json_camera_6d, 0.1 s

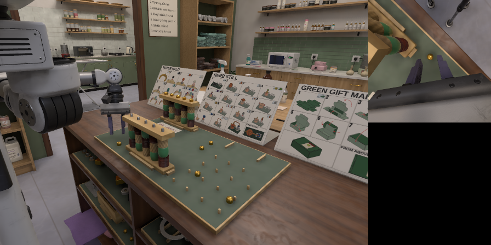R -277 36 882, 4 99 11, -99 5 -14, 36. Base. Camera 431, 1 -93 -36
{"arm": {"position": [-0.277, 0.036, 0.882], "rotation": [0.150, 0.107, -0.983, -0.988, 0.052, -0.145], "gripper": 0.036}, "base": [0.000, 0.000, 0.000]}

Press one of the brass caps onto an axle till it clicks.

{"arm": {"position": [-0.277, 0.044, 0.884], "rotation": [0.150, 0.107, -0.983, -0.988, 0.052, -0.145], "gripper": 0.036}, "base": [0.000, 0.000, 0.000]}
